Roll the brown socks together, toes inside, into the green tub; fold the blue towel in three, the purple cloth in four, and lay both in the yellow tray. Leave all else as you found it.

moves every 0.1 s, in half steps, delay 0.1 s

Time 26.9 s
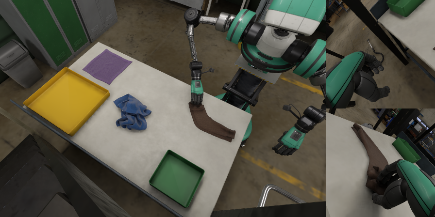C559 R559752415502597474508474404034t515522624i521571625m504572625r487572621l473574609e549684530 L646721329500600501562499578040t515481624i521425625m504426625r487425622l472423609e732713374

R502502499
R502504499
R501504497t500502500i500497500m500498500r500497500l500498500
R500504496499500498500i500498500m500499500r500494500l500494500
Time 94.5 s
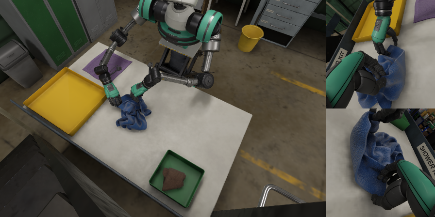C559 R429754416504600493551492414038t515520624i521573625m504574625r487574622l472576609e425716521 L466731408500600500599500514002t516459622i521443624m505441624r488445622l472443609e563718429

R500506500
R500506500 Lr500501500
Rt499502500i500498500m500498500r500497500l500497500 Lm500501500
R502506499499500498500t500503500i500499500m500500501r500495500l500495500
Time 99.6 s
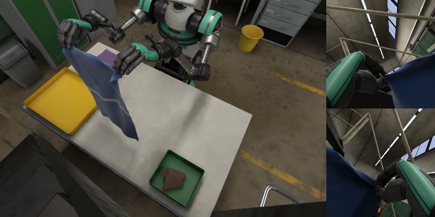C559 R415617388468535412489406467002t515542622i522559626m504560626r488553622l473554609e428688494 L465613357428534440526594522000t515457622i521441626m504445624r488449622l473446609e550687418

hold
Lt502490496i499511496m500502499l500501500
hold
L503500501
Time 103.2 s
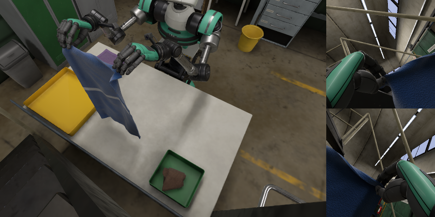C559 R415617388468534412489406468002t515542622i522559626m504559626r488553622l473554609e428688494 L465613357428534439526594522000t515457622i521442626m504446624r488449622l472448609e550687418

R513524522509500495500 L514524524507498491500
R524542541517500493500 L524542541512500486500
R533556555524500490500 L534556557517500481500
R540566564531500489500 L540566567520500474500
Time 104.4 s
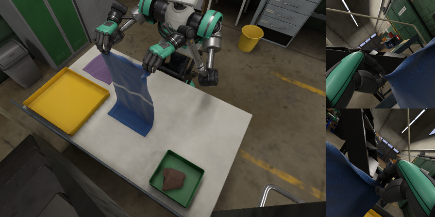C559 R437655422480581444472441424002t515541623i522558626m504558626r488553622l473554609e423700506 L485651392455581461561559553000t515457623i521442626m504447624r488449622l472448609e565699418

R545574571538500487500 L543574572527502468500e522498498
R545572571538500487500e484494521 L543572572527502468500e543482491
R545570571538498487500e468476535 L544570574527500468500e560468488
R546568573540500485500e460464542 L545570576527500468500e563458488
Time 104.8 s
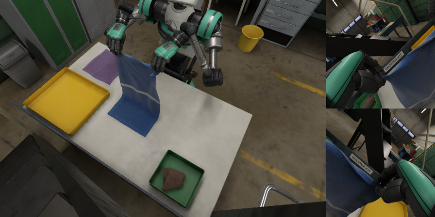C559 R446670437489594466468465412002t515540623i522557626m504558626r488553622l473554609e421701509 L495666407473594477571535561000t515458623i521442626m504447624r488449622l472448609e571699417

R547570575540500485500e464464542 L545570576527500468500e562458491
R546570573540500485500m500495498e469464542 L545570576527500468500e557458494
R546570573540498485500e472464540 L544570574527502468500e552456497
R546570573540500485500e475464540 L544572574529502467500e548456499
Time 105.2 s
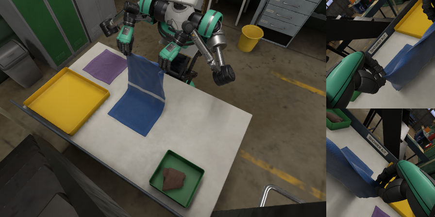C559 R456685452498600492466492406002t515540623i522557625m504558625r488553622l473554609e414694518 L504681423494600495575508565000t515458623i521442626m504447624r488449622l472448609e583691416

R545570571540500485500e477464537 L546570573529500467500e542458501
R542562568542500484500e482460532 L544564570529500467500e531456501
R538558564545500485500e486462524 L539558565530500464500e520458498
R534548557544500483500e490464515 L534548557530500464500e506460499
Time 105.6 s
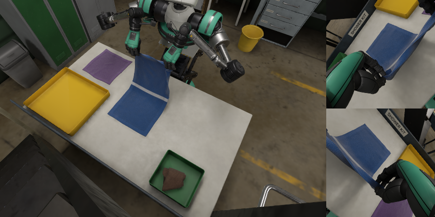C559 R465699467508598520467521408002t515540623i522557625m504557625r488553622l473554609e410687526 L513695438516598514574478564000t515458623i521442626m504447624r488449622l472448609e592683415

R529542548542500484500e493470509 L530542550529500467500e501468497
R523530535532500488500e497480502 L524532537523500472500e496480498
R514518524521500492500e500488500 L516518523517500481500e496488498
R508508514511500496500i499492497e500494500 L509508511e497494499
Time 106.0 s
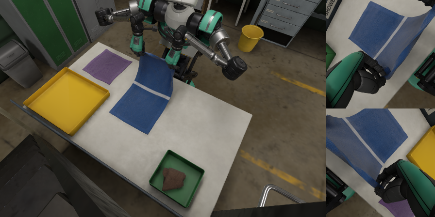C559 R471706477516589544470546417002t516539623i522557625m504557625r488553622l473554609e408681527 L519702448536588530567453558000t515458623i521442626m504447624r488449622l472448609e592676415

Rr500499499
hold
hold
L503500501
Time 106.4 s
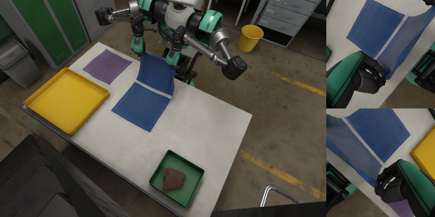C559 R472707478517587546471549418002t515539623i521557625m504557625r488552621l473554609e408681527 L520703448537587532566451557000t515458623i521442626m504447624r488449622l472448609e592676415

hold
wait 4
R496512493497500502500e498494508 L498514492498498501500e511494503
R491528485492502502500e496490516 L493530483496494505500e521490508
R483546471487506505500e496500521 L484550465492488510500e528504509
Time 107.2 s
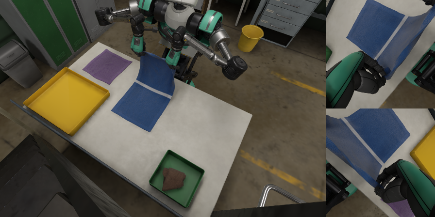C559 R472707478517587546471549418002t515539623i521557625m504557625r488552621l473554609e408680528 L519704448537587532566451557000t515458623i521442626m504447624r488449622l472448609e593675415

R476562456485506506500e499516517 L478566450488486512500e527520507
R470570441487504505500 L470576434490488511500
R465570433490504503500 L464574424492492507500
R463566429 L462572420
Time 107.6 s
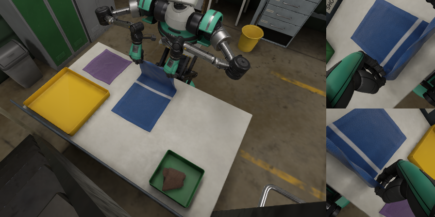C559 R467719469515592537466540415002t515539623i521557625m504557625r488552621l473554609e408682531 L515716438528591529564460565000t515457623i521442626m504447624r488449622l472448609e597678417

R464564431 L461572423
R467564436500500500500 L464572428502500499500
R471566443503500501500 L468574435
R472566449504500500500 L473574442502500499500
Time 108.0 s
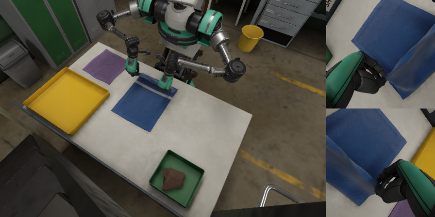C559 R460732455515592536465539415002t515539623i521557625m504557625r488552621l473554609e410688527 L507730423527592529563460567000t515457623i521443626m504447624r488449622l472448609e594684416

R475564454 L476574447502500499500
R479560461502500499500 L479566457503500498500
R484554470502500499500 L484558465
R489540481 L490540476
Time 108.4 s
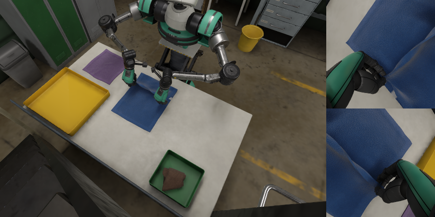C559 R455744445516591539466542416002t515539623i521557625m504557625r488552621l473554609e412693522 L502744412529591531562458566000t515457623i521443626m504447624r488449622l472448609e588690416

R494524490 L495526487
R496508498497500502500t501505498i499498499m500501499r499506501l499505501 L499510494t501497499i500504498m500496501r499494501l499494501
R499502503495500503500t500491500i500509500m500510500r499516501l499513501 L500500496497500502500t501512501i500492499m500486501r500489500l499488501
R500498504494500501500t500481501i500516500m500514500r500519500l499518501 L501496495t500522502i500484500m500482502r500477501l500480501
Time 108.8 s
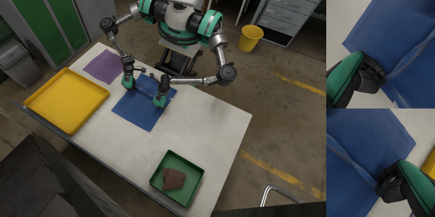C559 R454750442516591539466542416003t515539623i521557625m504558625r488553621l473555609e413695520 L500750409529590531562457565000t515458623i521442626m504447624r487449622l472447609e586692416

R500496504494500501500t500479501i500517500m500516500r501513499 L500494496495500503500t500524502i500483500m500485501r501482500
R501496502492500502500i500511500m500509500r500510499l500512499 L500494496496500505500t500515501i500489500m500490500r500488499
R499496498489500504500t500494500i500504500l501507499 L499492498494500506500t500506500r500495499l501493499
R492498491482500508500 L501488497492500507500
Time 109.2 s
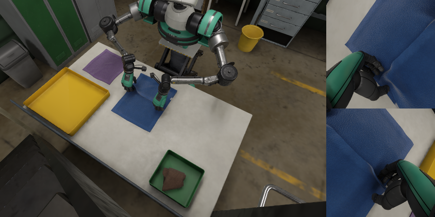C559 R453750443514593534465537414039t515520624i521574625m504574625r488571621l472573610e413695523 L500749407527592528563461567038t515480625i521426625m504428625r488427622l472427610e587692416

R487498482474500511500 L501484497491500508500
R483496475468500512500 L498480492488500512500
R480490470466500513500t500503500i500498500m500498500r500498500l500497500 L494478485485500514500t500496500i500502500m500502500r500503500l500502500
R475480461470500513500i500499500m500499500r500495500l500494500 L482474466482500517500i500501500m500500501r500504500l500504500
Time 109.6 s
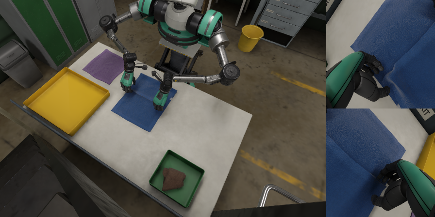C559 R451749439508598518463520409041t515519624i521574625m504574625r487575621l472577609e412695526 L500747406521595522565469569040t515481624i521425625m504426625r487425622l473423609e590691417

R471472452476500510500t500508499i500497500m500499500 L471474447481498518500t500492499i500503500m500501500
R463470438482502506500t499500500i499500500l500498500 L459478427482496517500t500498500i500503500m500503500
R457474428490504503500t500504500i500497500m500498500r500500501l500501500 L453486416485494514500t500495499m500502499
R449484414497508502500t500499501i500498500e516492444 L451496410488490512500t500502500i500501500m500502500e457500490
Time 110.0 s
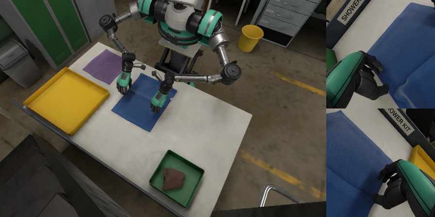C559 R445744429501600501462501408034t515524624i521572625m504573625r487570621l472572609e412695526 L494742396510599510567486573032t515475624i521428625m504427625r487429622l473427609e591690417

R446494404502510499500t500502500m500499500e524492430 L452506412492486507500t500497500i500501500
R446502404503510498500t501509498i500495499m500498499e530494424 L457510416495484503500t500503500m500501500
R448504412503510498500t500499500i500500501m500499500e535494426 L460512424495486503500m500501500
R459504431504508500500i500501500 L470510441497488502500
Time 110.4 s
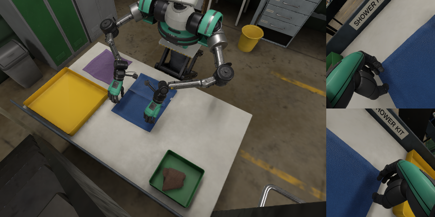C559 R434743410501600501456502410030t515526624i521570625m504571625r487571622l472573609e416694513 L484742378504600505561494579030t515474624i521430625m504429625r487429622l473427609e580691415

R472500454t499495501m500500501 L479506461497492502500
R489500478500502500500 L490504483
L497500495498498501500
hold
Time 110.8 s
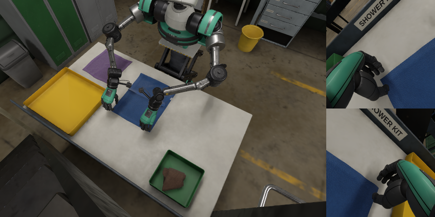C559 R428743399502600504453504412032t515524624i521570625m504571625r487571622l472573609e421693504 L479744368503600503557496582032t515477624i521430625m504430625r487429622l473427609e573691415

hold
hold
hold
R500510500 L500508500
R501526497 L498526501
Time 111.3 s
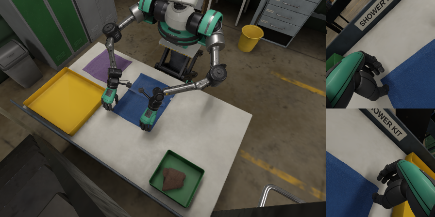C559 R428743399502600503453504412032t515524624i521571625m504571625r487571622l472573609e421693504 L479744368502600503556496582032t515477624i521430625m504430625r487429622l473427609e572692415

R502538496 L497538499
R504538495498502501500 L496538498
R503532498 L497530499499500503500
R502524499 L498524501
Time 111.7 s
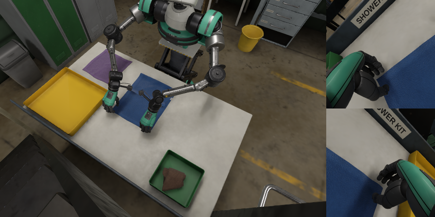C559 R428750399502600503452504412032t515524624i521571625m504571625r487571622l472573609e423696503 L479750368503600503556496583032t515477624i521430625m504430625r487429622l473427609e571694416

R502514499 L501516502
R502508499 L501510502
R500504500 L500508500
R499506503 L500506500
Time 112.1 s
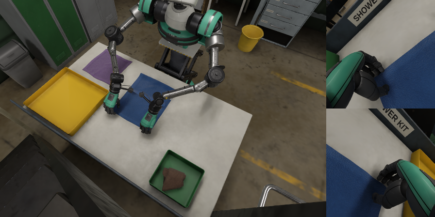C559 R428754398502600503452503412032t515524624i521571625m504571625r487571622l472573609e424697503 L479754368501600503556497583032t515477624i521430625m504430625r487429622l473427609e571696416

R499506503 L501508502r500502500l500502500
R500508500 L501508502t501494499i500502500m500501500r500505500l500506500
R500508500r500496499l500496500 Lt501488498i500505499m500503500r500505500
R502508503502500499500t501506499i500498500m500498500r500495499l500495500 L503508505t501485497i500507499m500503499
